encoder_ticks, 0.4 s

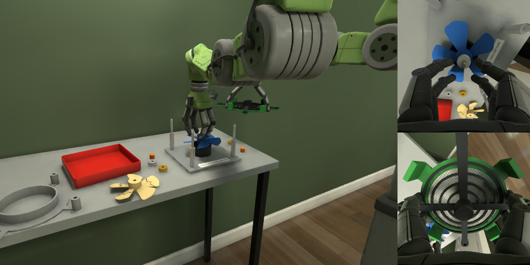R joints 3 -2 78 24 137 124 -87, 556 -225 970, 0 0 -100, -76 -65 0, 126, tips 18 -81 142, 18 81 142, -18 82 142, -18 -81 141. L joints -20 -2 68 30 40 -118 69, 525 39 915, 0 0 -100, -98 -17 0, 38, tips 18 27 147, 18 -27 147, -18 -24 146, -18 23 146. Torso joints 791. Base. Camera -171 519 1205, 78 -54 -32, -56 -83 2
2086,2027,2938,2317,3604,3460,1055,126,18,-81,142,18,81,142,-18,82,142,-18,-81,141,1825,2024,2817,2394,2500,709,2835,38,18,27,147,18,-27,147,-18,-24,146,-18,23,146,791,0,0,2048

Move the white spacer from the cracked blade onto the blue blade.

2086,2026,2952,2304,3605,3459,1056,126,17,-62,148,20,56,150,-16,58,150,-16,-59,148,1829,2017,2868,2403,2547,628,2878,36,18,27,147,18,-27,147,-18,-26,146,-18,25,146,789,0,0,2048
